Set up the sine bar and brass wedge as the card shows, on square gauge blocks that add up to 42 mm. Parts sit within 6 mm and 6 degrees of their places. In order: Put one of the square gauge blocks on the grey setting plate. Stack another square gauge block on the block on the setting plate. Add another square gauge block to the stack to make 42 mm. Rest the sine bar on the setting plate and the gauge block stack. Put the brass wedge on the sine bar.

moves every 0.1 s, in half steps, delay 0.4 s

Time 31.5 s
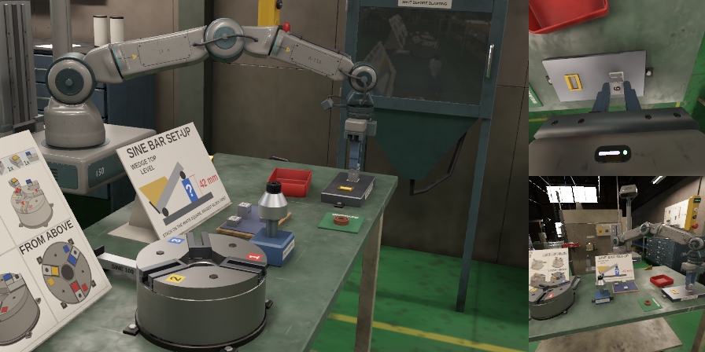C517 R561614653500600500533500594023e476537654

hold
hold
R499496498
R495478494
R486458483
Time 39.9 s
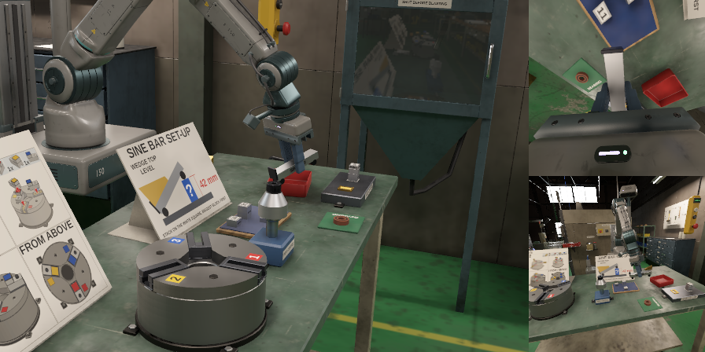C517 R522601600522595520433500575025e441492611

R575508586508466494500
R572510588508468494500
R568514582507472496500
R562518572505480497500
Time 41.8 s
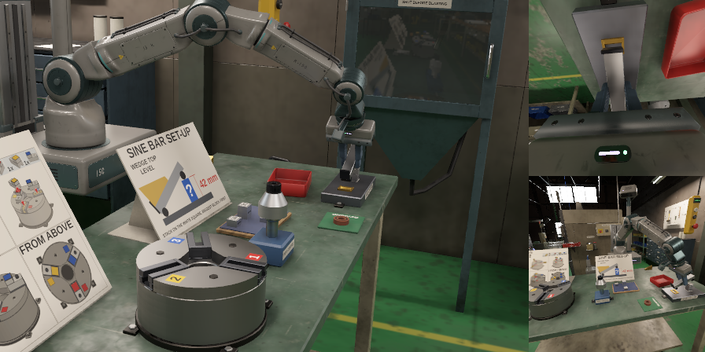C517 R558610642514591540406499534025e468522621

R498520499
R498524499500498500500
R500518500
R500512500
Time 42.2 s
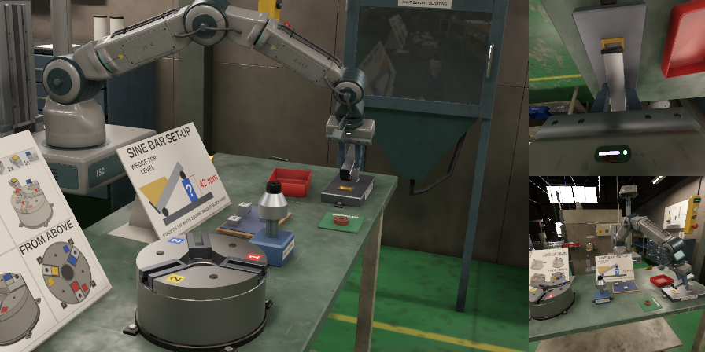C517 R557609642514591540406500534025e468522621

R499508498
hold
hold
R498502499500500500517
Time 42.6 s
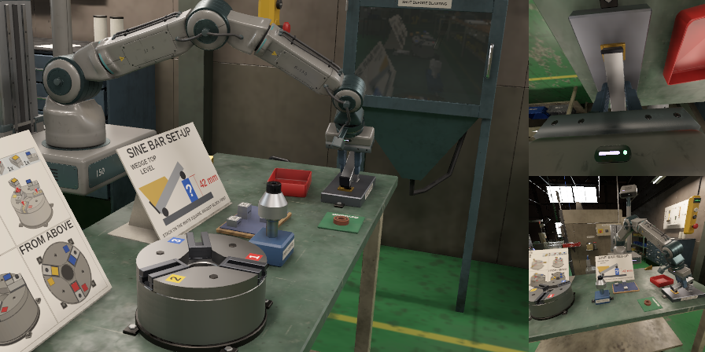C517 R557615642513591540405500532025e469525620

hold
hold
hold
R500496500
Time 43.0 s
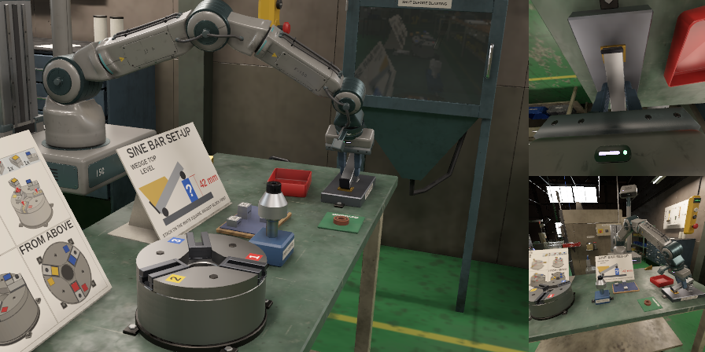C517 R557615642514591540405500533039e469525620

R500476500
R495452503e488468511
R468436511498500501500
R437436523493500502500
R409450534489502503500
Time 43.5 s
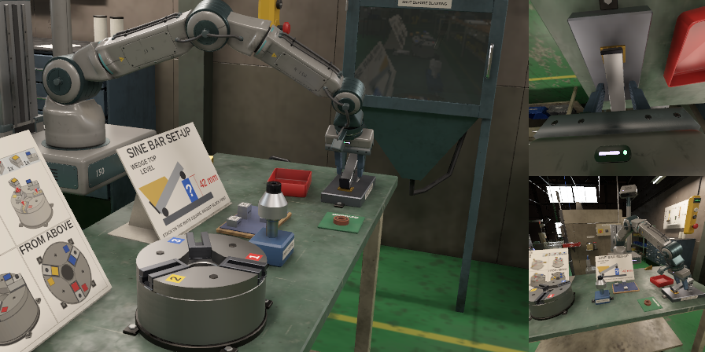C517 R557614642514591540405500533042e469525620

R397468539488502505500
R390482541486502506500
R389488538486502506500
R388492540486502506500
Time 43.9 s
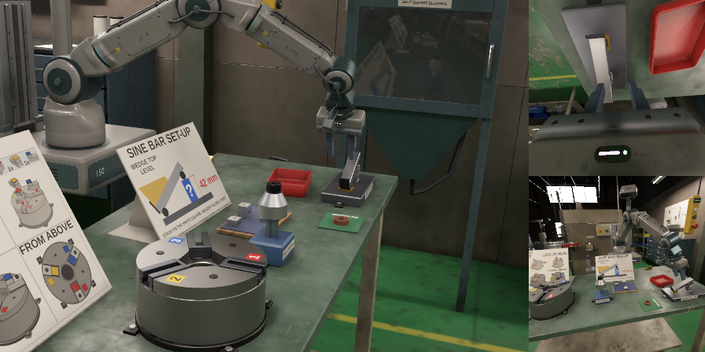C517 R547602646513592536406501533042e461508624

R388496540486502506500
R390500541486502506500
R388502540486502506500
R388504540486502506500
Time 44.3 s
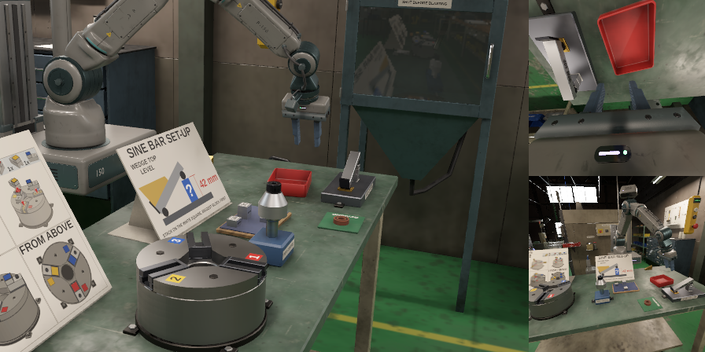C517 R527599653511595528406501535042e451495629

R388506540486502506500
R390510541486504506500
R390514541485504508500
R390518541485502508500
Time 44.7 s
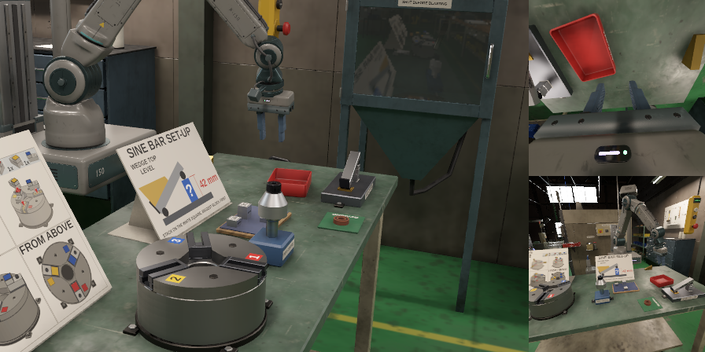C517 R502600662507598517407501536042e435481640

R393524538488502507500
R403530534490502505500
R419536528490502505500
R446536522
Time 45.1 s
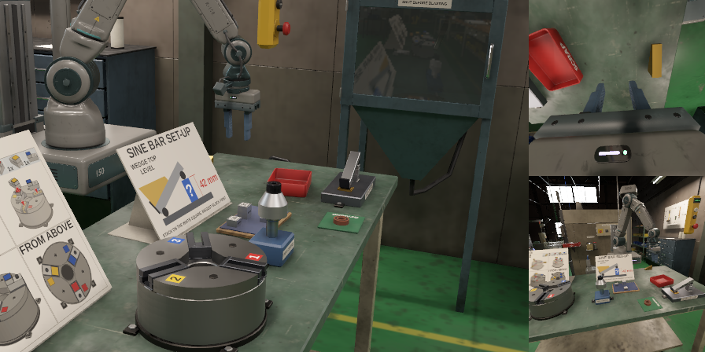C517 R480602671503600507408500538042e425476649

R471532512
R489518503
hold
hold
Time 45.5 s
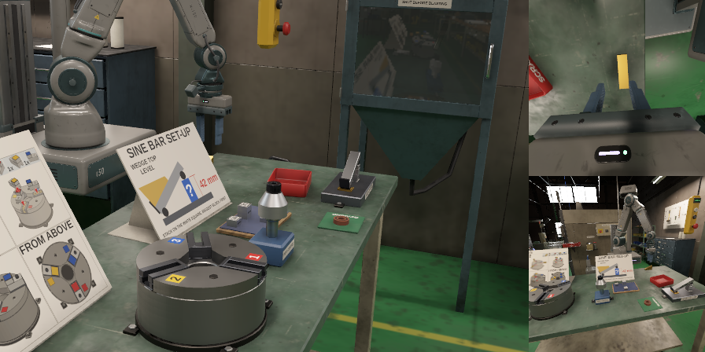C517 R463609677500600500408500539042e422475656

hold
hold
hold
hold
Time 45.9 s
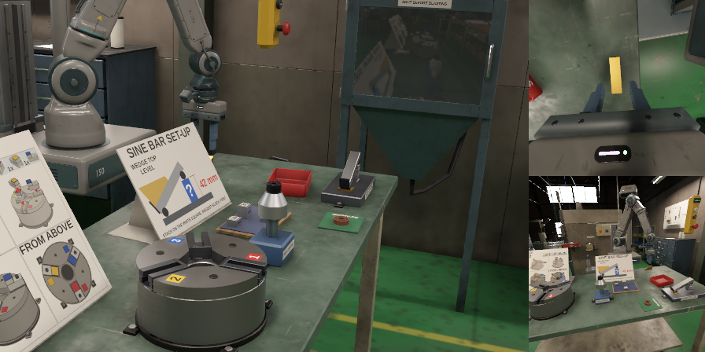C517 R462612677500600500408500540042e424476657

R502502501
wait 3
R502526501
R504554501500502500500
R504568501
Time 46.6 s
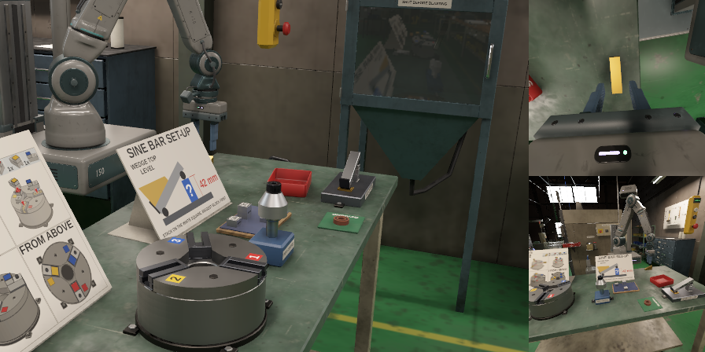C517 R462612678500600500408500540042e424476657

R502562501
R500548500
R500532500
R500516500
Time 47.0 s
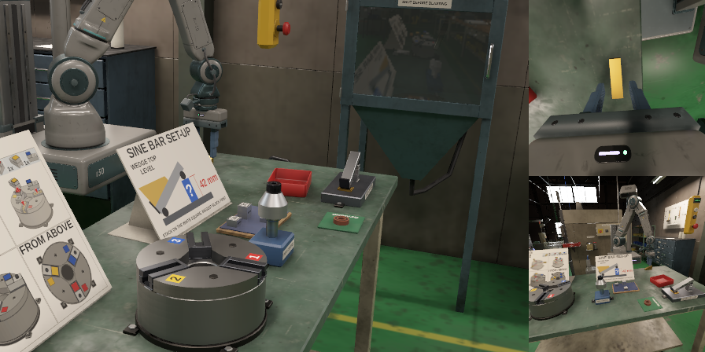C517 R463620678500600500408500540042e432481661

hold
hold
hold
R500500500500500500460
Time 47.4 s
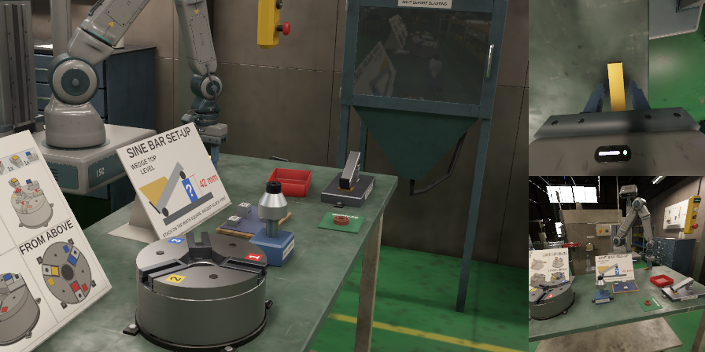C517 R463628678500600500408500540042e438486664

R500500500500500500460
R500500500500500500460
hold
R502486499500502500500
R507464496498504499500
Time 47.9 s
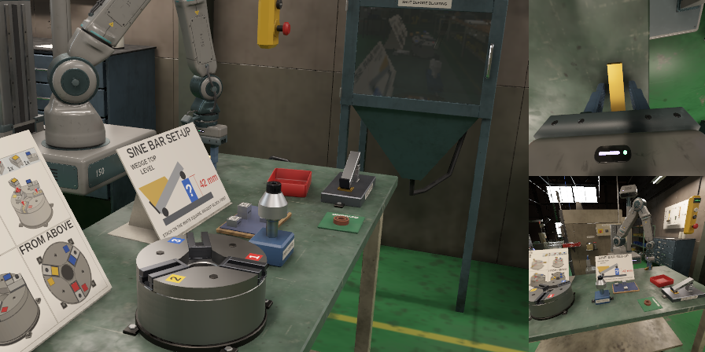C517 R462628678500600500408500540021e438486664

R520448489498514501500e463470485
R535446481498526501500
R543456475495536503500
R543468475495540503500
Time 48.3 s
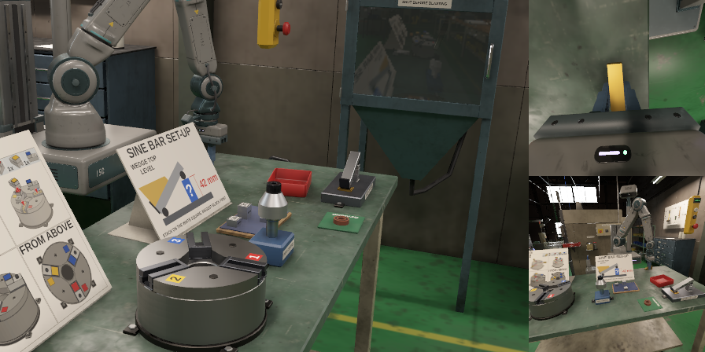C517 R463625678500600500409500541022e436484663

R538476478495542503500
R537482480495542503500
R537482480496540505500
R537482480496540505500
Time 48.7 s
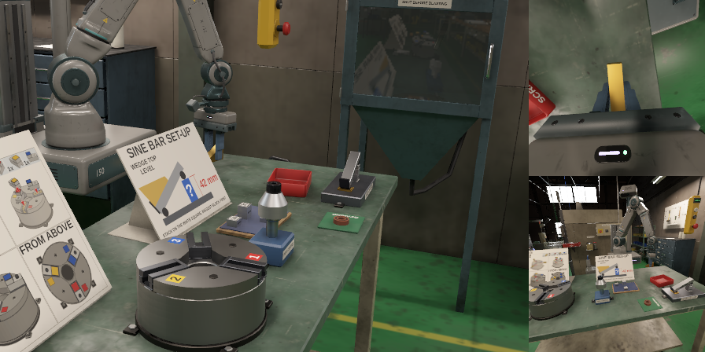C517 R470616673498600497420500560022e432481661

R538484478497542503500
R537486480497542503500
R537486480496540505500
R539484480496540505500
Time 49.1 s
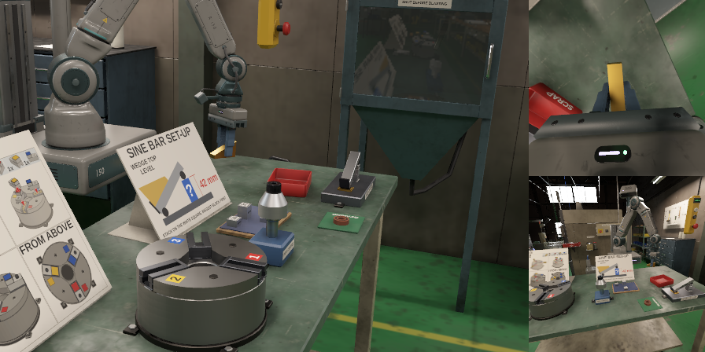C517 R478613669494600496441500581022e433482661

R539486480498540506500
R537486480499540504500
R537486480499540504500
R537486482498542506500
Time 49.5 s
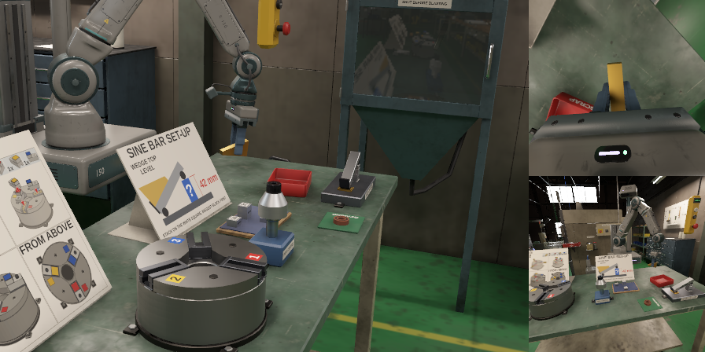C517 R486610665489599496467500594022e437484661

R539488480500542506500
R541490481500540506500
R539490480501540504500
R539488480501540504500
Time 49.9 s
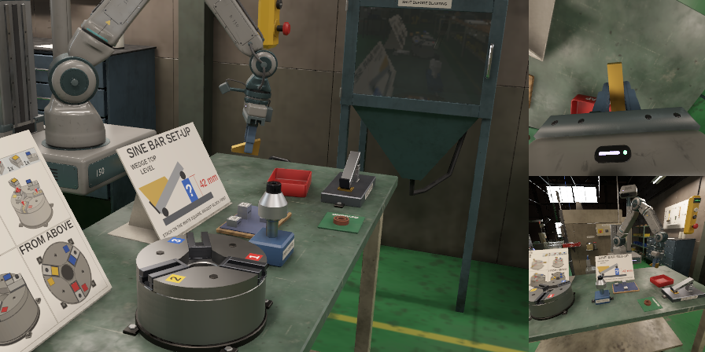C517 R493608661485599499495500600022e441487660

R539488480503540505500
R539490480503540505500
R539492480503542505500
R539490482503542505500
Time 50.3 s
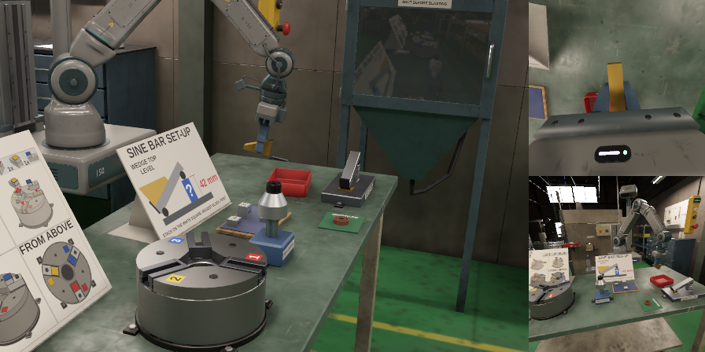C517 R501606657481598504523500597022e446491658

R540490483503540505500
R541492481503540505500
R541492481503540505500e525526493
R541492481503542503500
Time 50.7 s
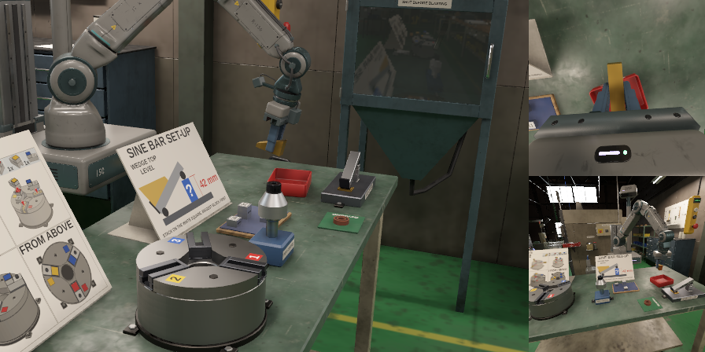C517 R509604653480597512550500586022e451495656

R543492481503542503500
R543494481505540504500
R544494479505540504500
R541494481506540502500
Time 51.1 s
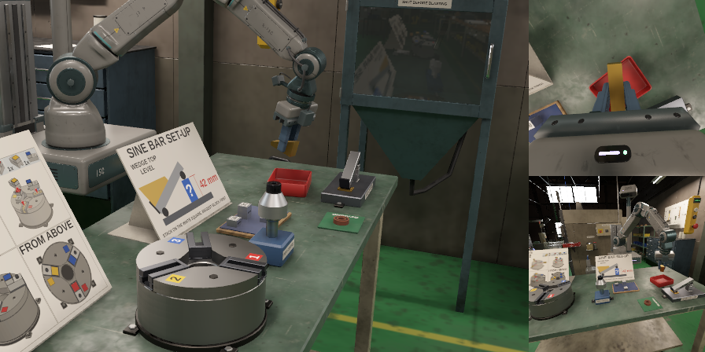C517 R517603650480596519570501571022e455499654

R543492481506542502500
R543494481506542502500
R545496480506540502500
R544498479504540499500
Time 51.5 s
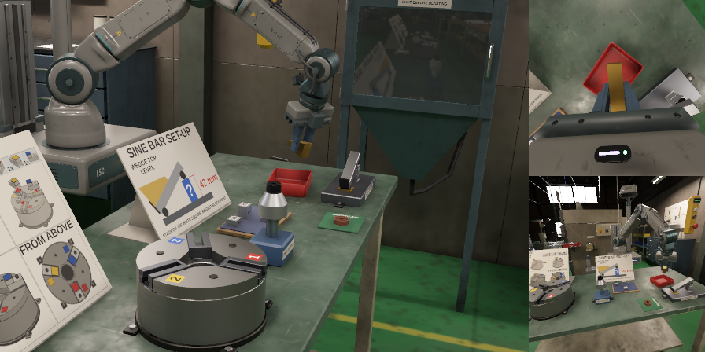C517 R526602646484595527587501548022e459504651

R544498479504540499500
R544498479506542500500
R544500479506542500500
R546500478506540500500
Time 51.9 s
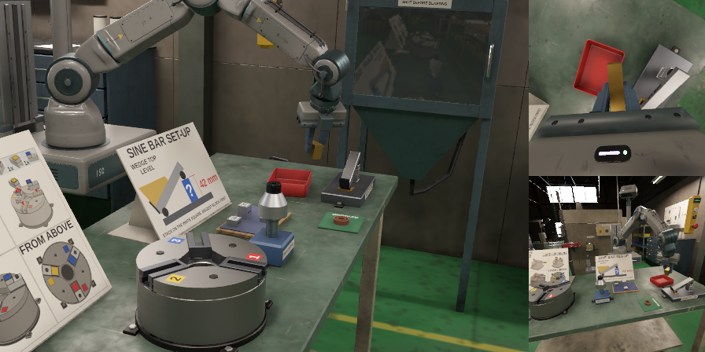C517 R536602642493594535598500518022e464509646

R546504478504538499500
R551510475505536497500
R544518477505530497500
R532524484502520499500
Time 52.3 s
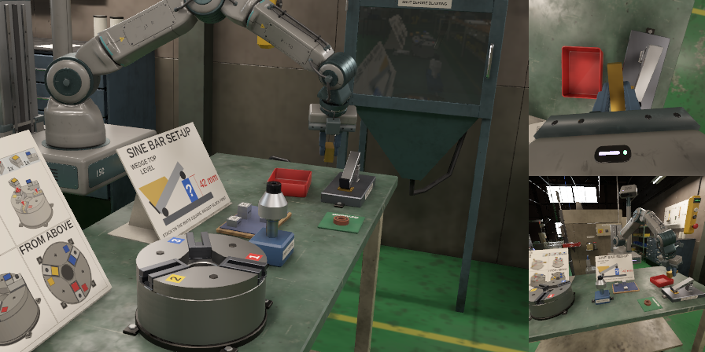C517 R544602638504592539599500489022e466513643

R517522490502510501500
R507510496500504500500
hold
hold
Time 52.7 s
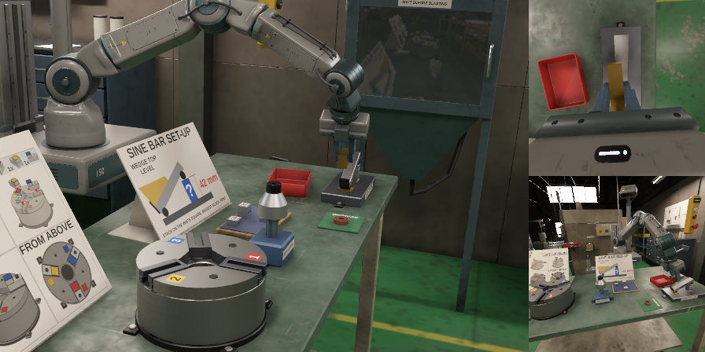C517 R553606633513591540595500469022e470519640

hold
R500508500
R499518502
R499524502
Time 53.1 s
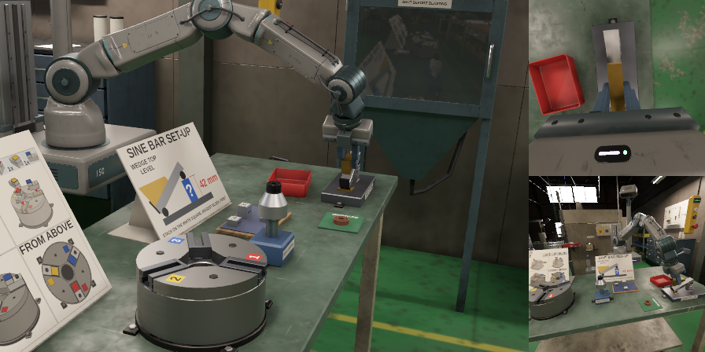C517 R554607633513591539594500467022e470521639

R498520499
R499514498
R499508498
R500504500
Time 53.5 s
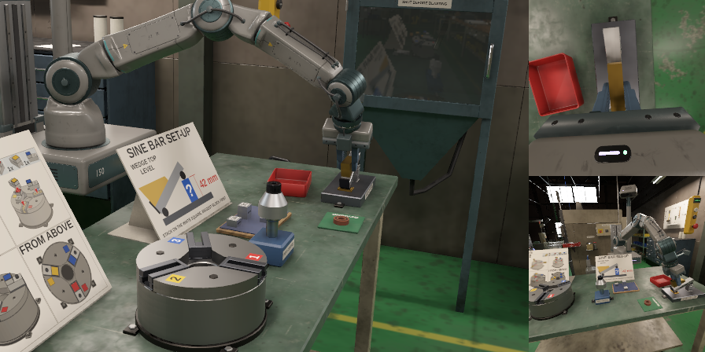C517 R554610633513591539595500467022e471522639

R500502500500502500500
hold
hold
R500498500
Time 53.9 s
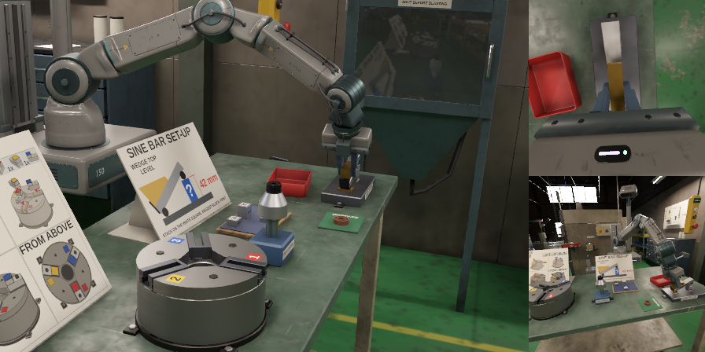C517 R554613633514591540594500467022e471523639

hold
hold
hold
R500500500500500500538
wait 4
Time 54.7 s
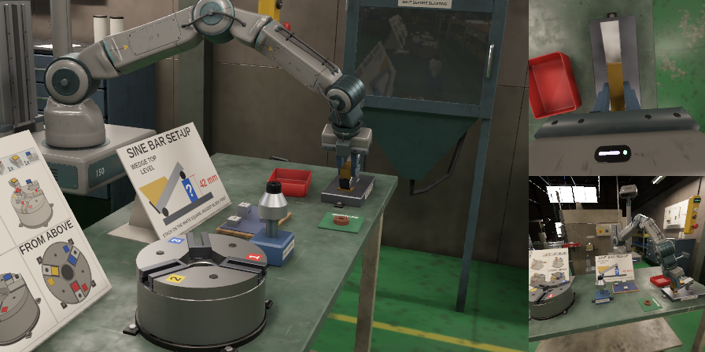C517 R554613633514591540594500467022e471523639

R500484500
R498466501
R493436502
R483416501
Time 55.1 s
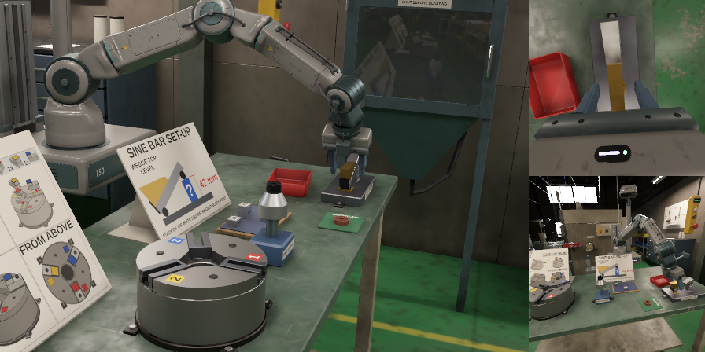C517 R554613633514591540594500467060e471523639

R470402502
R455406504
R446418505
R447432503
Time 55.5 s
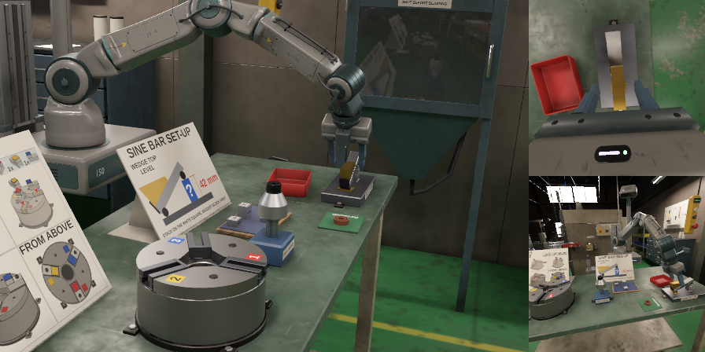C517 R554604633514591540594500466060e470519639

R458452502
R470470502
R485486502
hold
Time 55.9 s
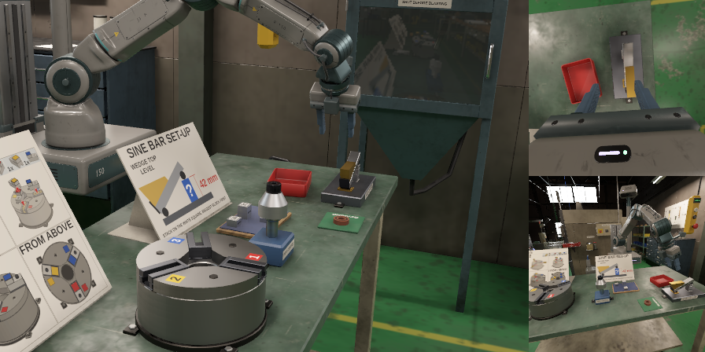C517 R543585634514591540594500466060e458501642

hold
hold
hold
hold
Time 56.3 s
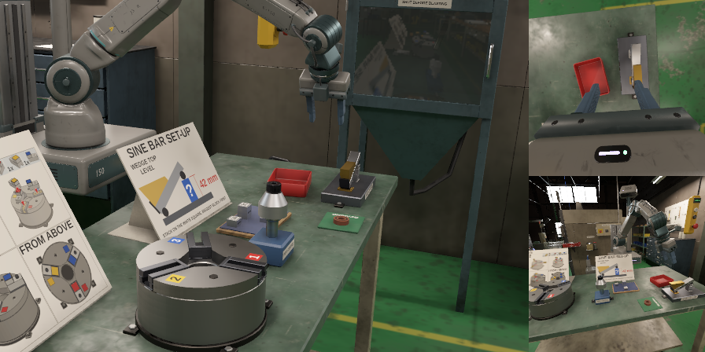C517 R539580634514591539594500466060e455497642

hold
hold
hold
hold
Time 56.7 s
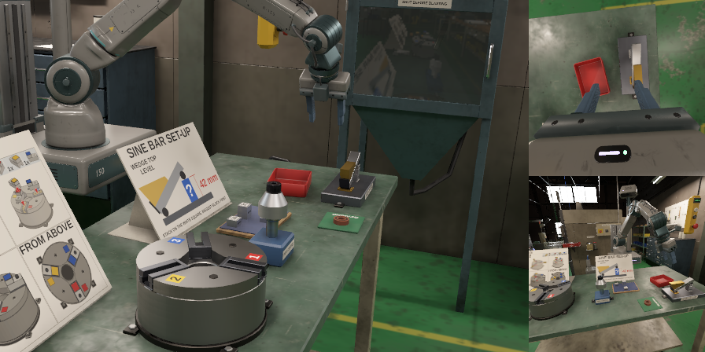C517 R539581634514591540594500467060e455497642

hold
hold
hold
hold
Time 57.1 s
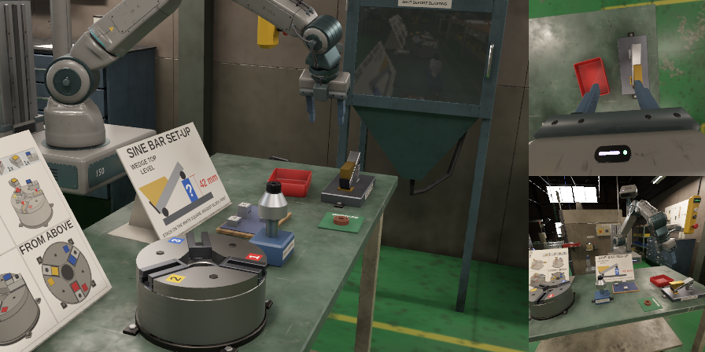C517 R539581634514591540594500467060e455497642

done
